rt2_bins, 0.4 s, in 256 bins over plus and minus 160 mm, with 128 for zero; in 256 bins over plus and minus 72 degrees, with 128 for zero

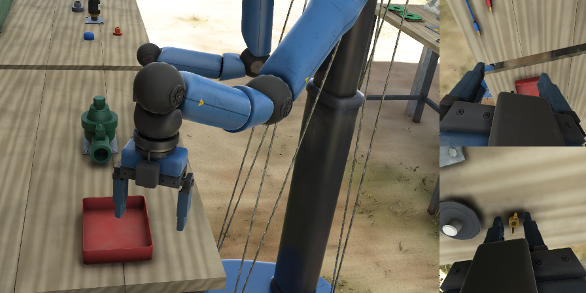R 336 -319 21, 0 0 -100, -28 -96 0, 36. L 628 458 269, 3 1 -100, 78 -62 1, 94. Camera 910 1146 810, -44 -76 -48, -89 45 9

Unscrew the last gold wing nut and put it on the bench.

0 162 124 169 128 128 96 158 128 128 128 128 128 128 0
